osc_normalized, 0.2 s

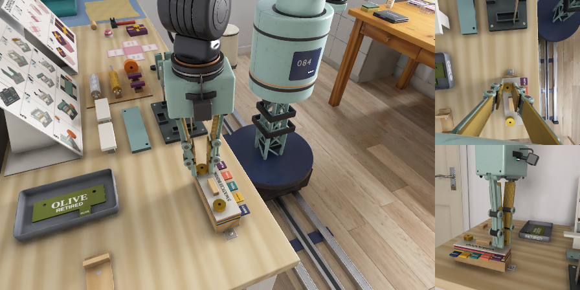R 507 -557 83, 0 0 -100, 22 97 0, 25. Camera 933 -697 552, -68 28 -68, 38 93 1

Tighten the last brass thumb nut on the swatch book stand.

[0.001, 0.001, 0.000, 0.000, 0.000, -0.481, 0.60]
